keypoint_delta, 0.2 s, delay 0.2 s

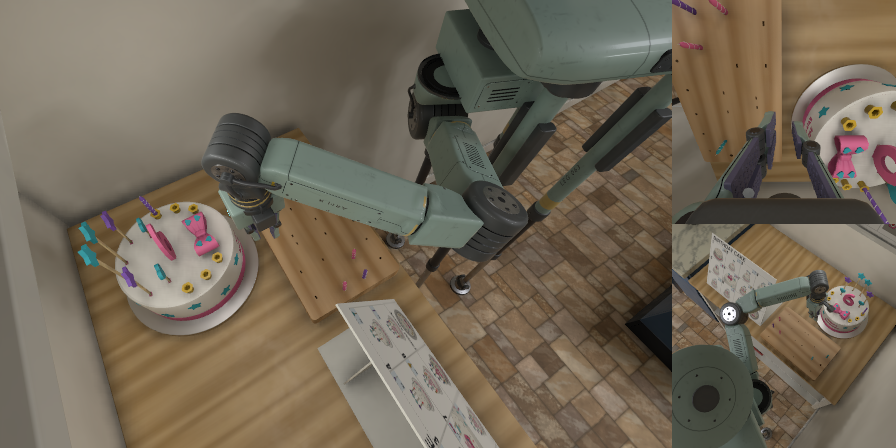R -132 571 292, -6 100 8, -85 -1 -52, 21. Base. Camera 1591, 1 88 47, 100 -1 0

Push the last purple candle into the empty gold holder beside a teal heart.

R578514485517501480507502502 B500500500
